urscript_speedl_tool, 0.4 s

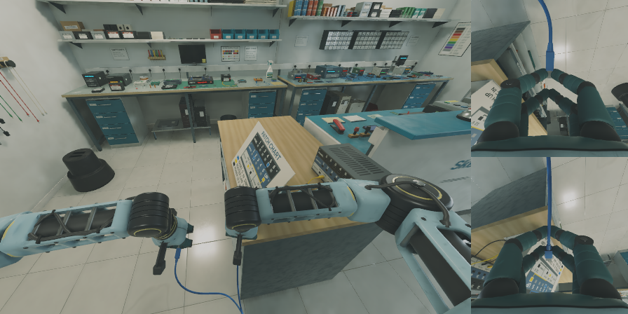R 19 474 261, 3 94 33, -99 -2 13, 0, tips 19 -5 129, 19 3 130, -19 10 130, -19 -13 131. L -168 490 240, -1 97 26, -100 -1 -1, 1, tips 18 8 131, 19 -9 130, -19 -6 130, -19 4 130. Base. Camera 1469, 0 60 80, 100 0 0

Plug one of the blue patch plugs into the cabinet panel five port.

speedl(in_tool([-0.022, -0.209, -0.021, 0.04, 0.15, 0.12]), a=5) # right
rq_move(255) # right
set_thumb([0.000, 0.000, 0.000]) # right
set_index([0.000, 0.000, 0.000]) # right
set_middle([0.000, 0.000, 0.000]) # right
set_ring([0.000, 0.000, 0.000]) # right
speedl(in_tool([0.053, -0.213, -0.049, 0.01, 0.08, 0.02]), a=5) # left
rq_move(255) # left
set_thumb([0.000, 0.000, 0.000]) # left
set_index([0.000, 0.000, 0.000]) # left
set_middle([0.000, 0.000, 0.000]) # left
set_ring([0.000, 0.000, 0.000]) # left
set_base([0.000, 0.000, 0.000])
